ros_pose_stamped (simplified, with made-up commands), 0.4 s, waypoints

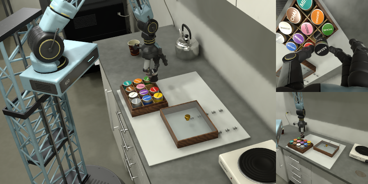R 366 430 154, 1 3 -100, 10 99 3, 44, tips 0 -36 175, 30 95 176, 0 31 178, -30 97 176. Base. Camera 1079 -1110 1204, -39 72 -57, 91 41 -10
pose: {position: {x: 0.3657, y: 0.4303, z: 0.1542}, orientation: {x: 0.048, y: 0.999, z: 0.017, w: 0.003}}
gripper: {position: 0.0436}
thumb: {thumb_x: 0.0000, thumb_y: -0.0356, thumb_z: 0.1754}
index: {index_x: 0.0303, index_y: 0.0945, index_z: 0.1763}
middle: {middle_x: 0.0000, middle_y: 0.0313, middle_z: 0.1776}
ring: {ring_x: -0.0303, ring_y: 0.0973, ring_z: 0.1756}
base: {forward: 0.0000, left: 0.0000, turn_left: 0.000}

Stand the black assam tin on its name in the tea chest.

pose: {position: {x: 0.3557, y: 0.4144, z: 0.1528}, orientation: {x: 0.048, y: 0.999, z: 0.014, w: 0.001}}
gripper: {position: 0.0291}
thumb: {thumb_x: 0.0000, thumb_y: -0.0210, thumb_z: 0.1716}
index: {index_x: 0.0303, index_y: 0.0947, index_z: 0.1762}
middle: {middle_x: 0.0000, middle_y: 0.0094, middle_z: 0.1707}
ring: {ring_x: -0.0303, ring_y: 0.0969, ring_z: 0.1758}
